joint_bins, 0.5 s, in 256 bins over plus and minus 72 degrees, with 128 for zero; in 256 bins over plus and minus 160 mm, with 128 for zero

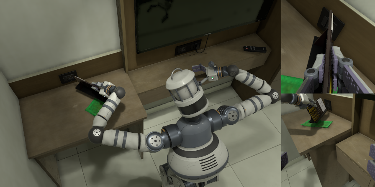R joints 154 93 81 138 127 43 -7, 344 -153 221, 46 82 -36, 84 -53 -13, 120. L joints 134 68 81 119 38 84 107, 544 397 149, 77 45 -46, 63 -68 37, 10. Torso joints 366. Camera -495 500 1462, 55 -21 -81, -37 -93 -1

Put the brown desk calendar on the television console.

128 128 128 128 128 128 128 255 127 129 135 153 134 118 123 0 128
